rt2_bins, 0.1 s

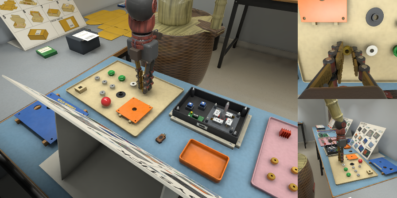R 399 180 31, 0 0 -100, 18 -98 0, 17. Camera 764 599 457, -51 -55 -66, -72 69 -1

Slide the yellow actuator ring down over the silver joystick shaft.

0 128 129 138 128 128 128 236
